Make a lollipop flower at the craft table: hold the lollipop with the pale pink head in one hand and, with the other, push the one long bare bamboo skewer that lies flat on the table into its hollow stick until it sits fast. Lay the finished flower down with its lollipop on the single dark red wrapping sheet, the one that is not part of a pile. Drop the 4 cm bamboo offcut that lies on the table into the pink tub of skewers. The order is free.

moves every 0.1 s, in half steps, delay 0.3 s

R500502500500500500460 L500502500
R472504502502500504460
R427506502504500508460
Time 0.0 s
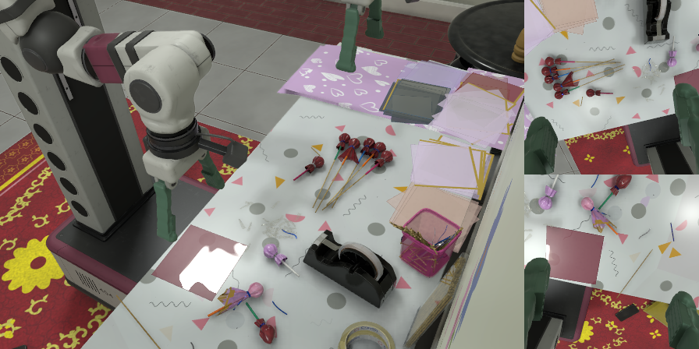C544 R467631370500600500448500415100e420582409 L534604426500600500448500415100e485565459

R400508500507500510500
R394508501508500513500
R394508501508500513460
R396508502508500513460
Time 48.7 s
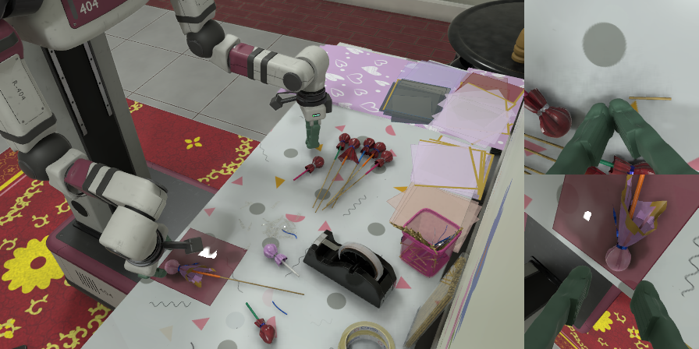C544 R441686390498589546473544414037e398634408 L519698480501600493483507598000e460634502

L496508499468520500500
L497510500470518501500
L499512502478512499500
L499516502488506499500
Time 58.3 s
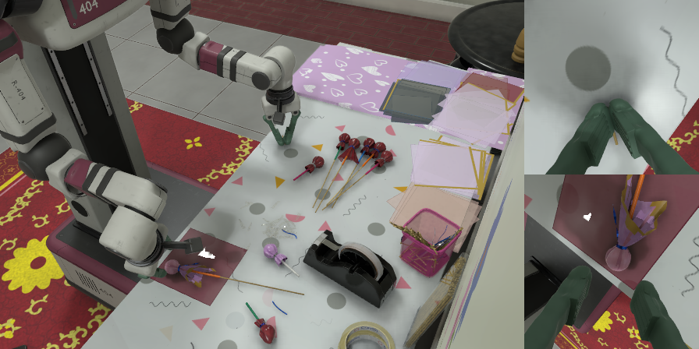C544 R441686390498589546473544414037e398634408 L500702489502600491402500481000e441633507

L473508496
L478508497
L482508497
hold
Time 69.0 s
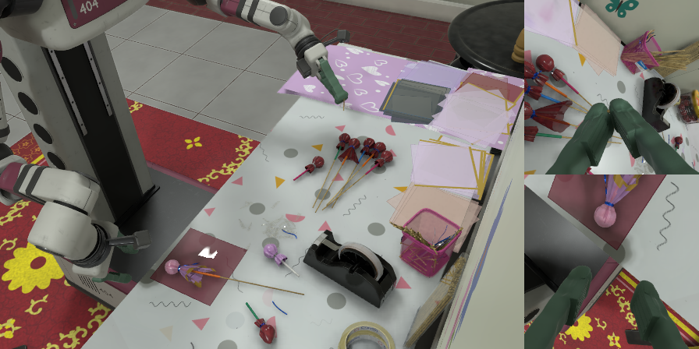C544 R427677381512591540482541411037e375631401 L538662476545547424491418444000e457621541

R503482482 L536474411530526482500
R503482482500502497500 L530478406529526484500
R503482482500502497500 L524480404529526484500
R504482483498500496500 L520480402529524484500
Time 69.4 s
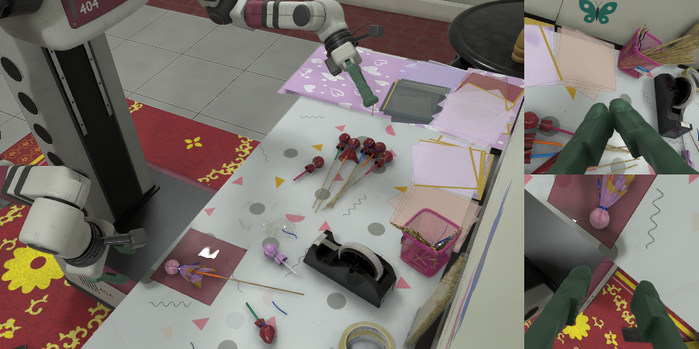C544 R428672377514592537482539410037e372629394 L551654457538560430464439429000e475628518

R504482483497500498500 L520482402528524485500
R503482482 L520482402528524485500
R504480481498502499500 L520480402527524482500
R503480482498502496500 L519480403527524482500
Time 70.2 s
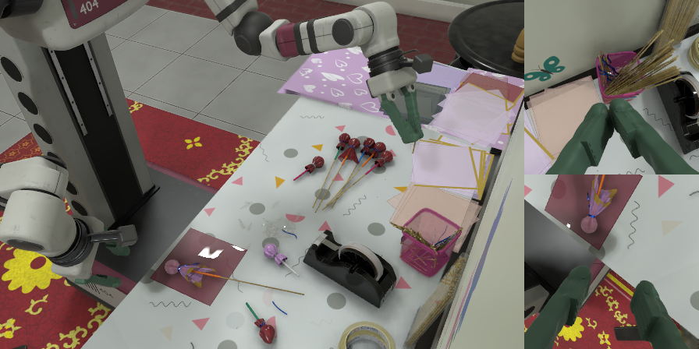C544 R429662369517592534482537409037e367622380 L561644414530579447426484434000e493614469

R501498498 L504498483
hold
hold
hold
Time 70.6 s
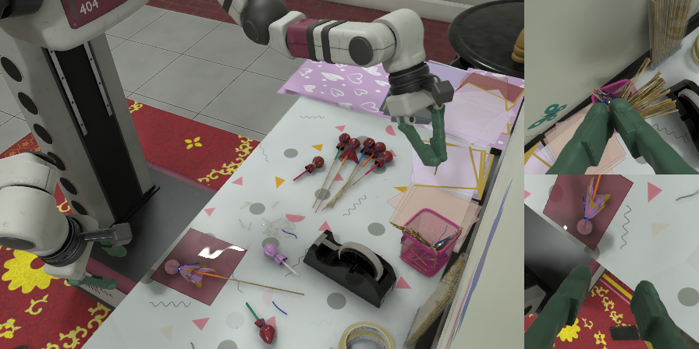C544 R430659366518593533482536409037e365619376 L564641398531584455418500443000e496603457

hold
L502502501
L502500501
hold
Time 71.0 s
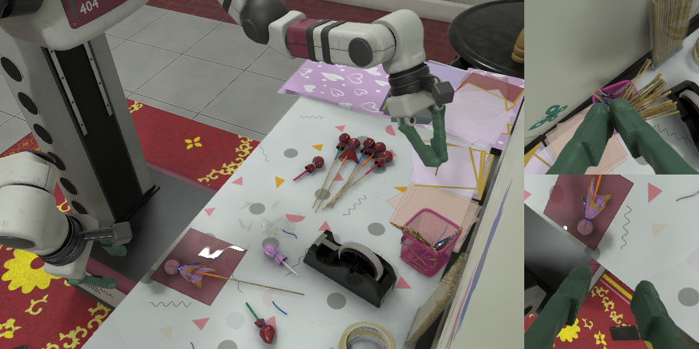C544 R430659366518593533482536409037e365619376 L564641398531583455418500443000e496603457

hold
hold
R500506500 L501506498
R500518500e497510493 L501518498e503512500
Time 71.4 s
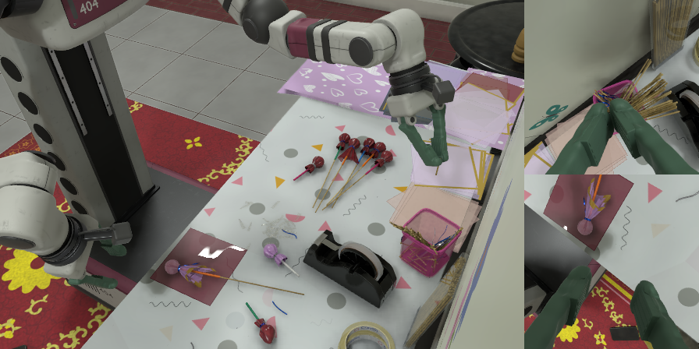C544 R430659366518593533482536409037e365619376 L564641398531583455418500443000e496603457

R500534500e497526490 L500534500e503530500
R500548500e498538496 L500546500e500540500
R500554500e502542501 L501552498e501538498
R500550500e501540498 L500550500e501538498
R502544501e499538494 L500544500e501538498
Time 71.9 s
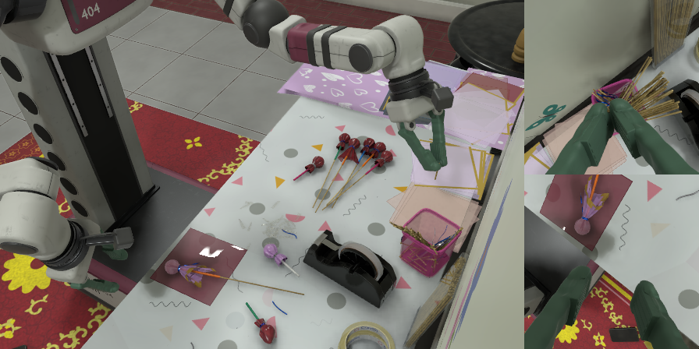C544 R430663366518593533482536409037e365623377 L564645398531583455418500443000e496606457

R502540501e499536492 L500540500e503538500
R502542501e497536493 L500542500e503538500
R500540500e497534490 L500540500e503538500
R500530500e493528483 L500530500e503536500
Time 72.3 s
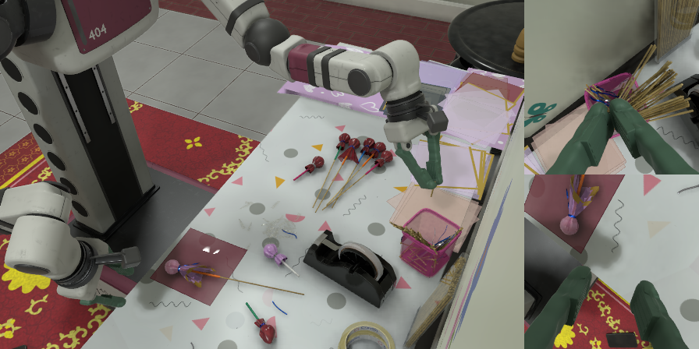C544 R430674366518593533482536409037e366635378 L564656398531583455418500443000e496618457

R500516500e493512483 L500514500e503522500
hold
hold
hold
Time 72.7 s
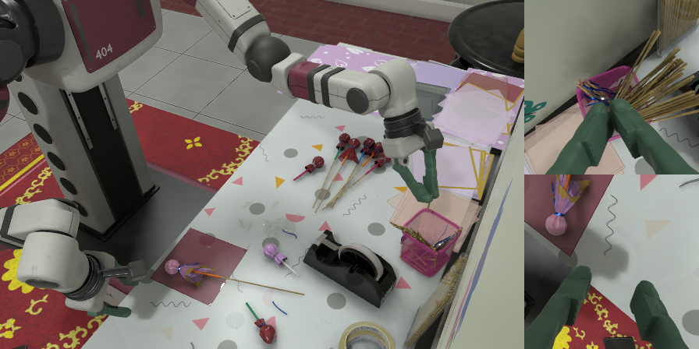C544 R430681366518593533482536409037e366641377 L564663398531583455418500443000e496624457

hold
L502518497498500499500
L506532495495500497500
L507538493493500495500
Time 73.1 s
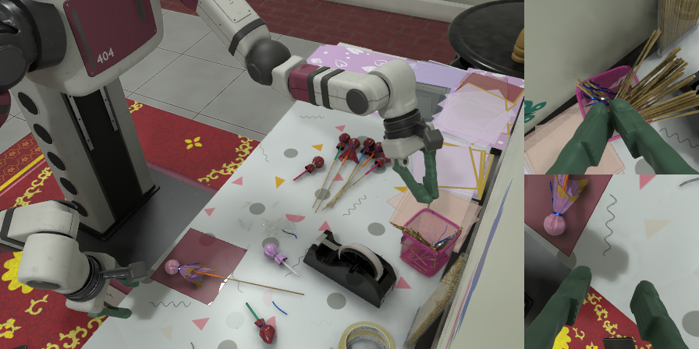C544 R430681366518593533482536409037e365642376 L564663398531583454418500443000e496625457

L507536493493502495500
L506536492493502495500
L507534493493500495500
L503522495
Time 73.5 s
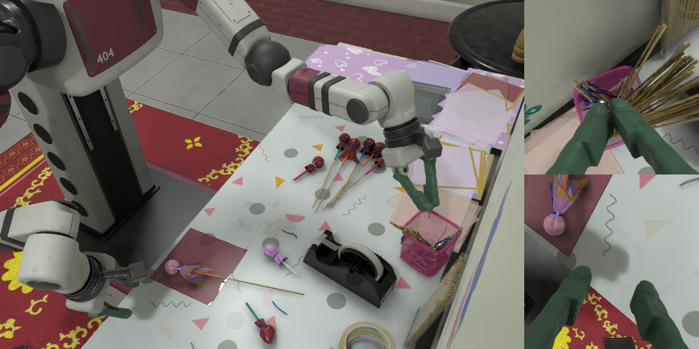C544 R430681366518593533482536409037e365642376 L565668397533581452418500443000e496626457

hold
hold
hold
hold
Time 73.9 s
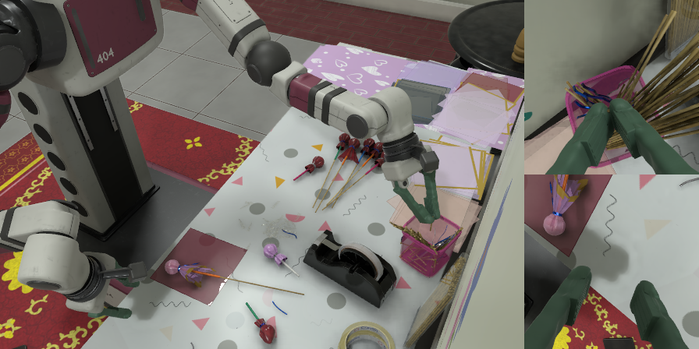C544 R430681366518593533482536409037e365642376 L566674396535578449417500444000e496626457

L502502501500500500516
hold
hold
hold
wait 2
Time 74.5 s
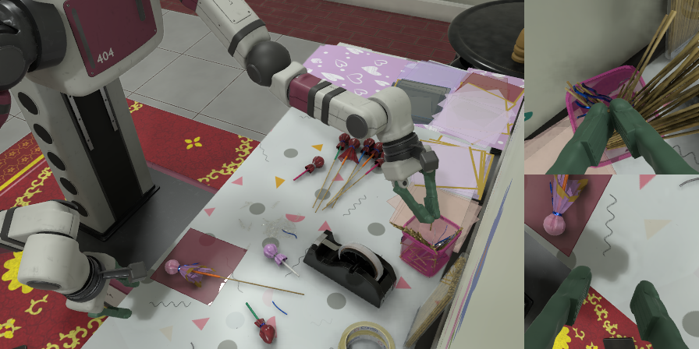C544 R430681366518593533482536409037e365642376 L566674396535578449417500444001e496626457

hold
hold
hold
hold
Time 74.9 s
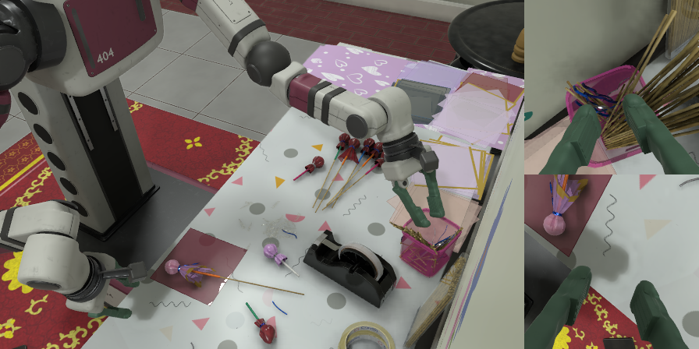C544 R430681366518593533482536409037e365642376 L566674396535578449417500443022e496626457

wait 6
L485470507
L466438517
L449438530
L437454537
L432462540
L436466538
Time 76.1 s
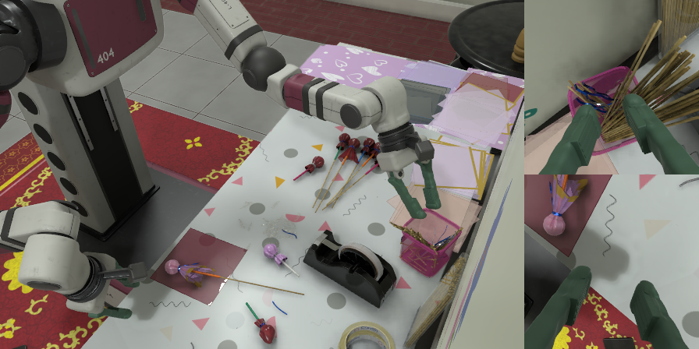C544 R430681366518593533482536409037e365642376 L563667398535578449418500443022e492631459

L460482526
hold
L498504499
hold
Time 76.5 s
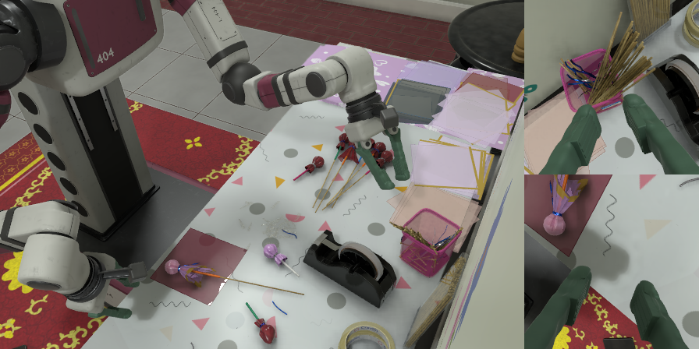C544 R430681366518593533482536409037e365642376 L549657406535578449418500443022e481640462

hold
hold
hold
hold
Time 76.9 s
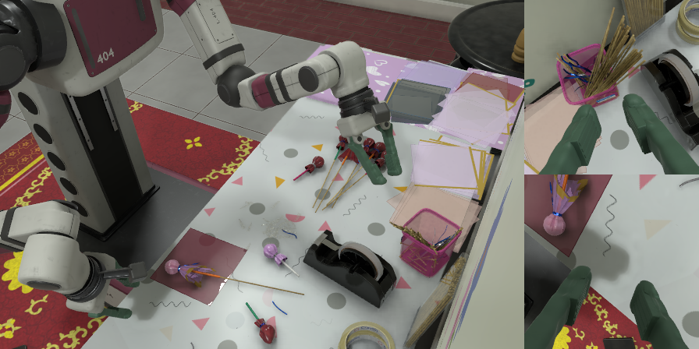C544 R430681366518593533482536409037e365642376 L547657407535578449418500443022e479641462

hold
hold
hold
hold
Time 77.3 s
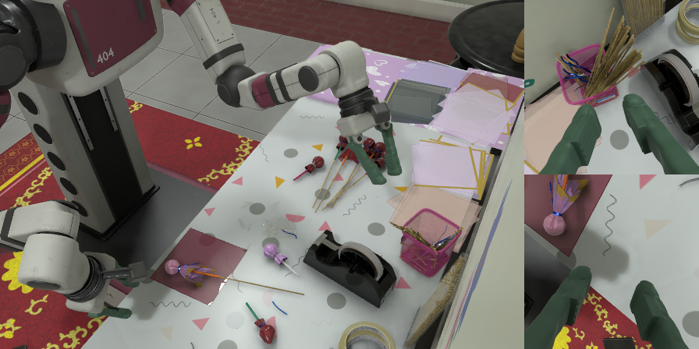C544 R430681366518593533482536409037e365642376 L547657407535578449418500443022e479641462

hold
hold
hold
hold
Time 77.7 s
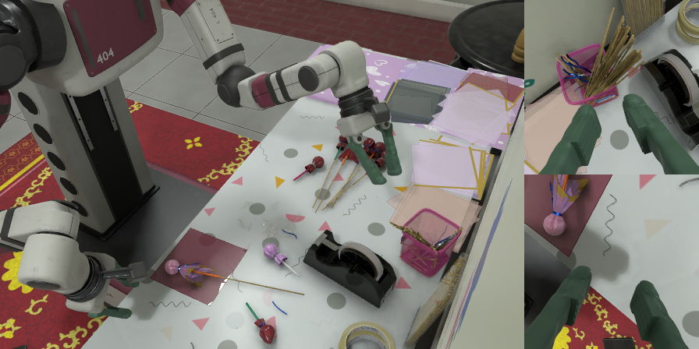C544 R430681366518593533482536409037e365642376 L547657407535578449418500443022e479641462

done
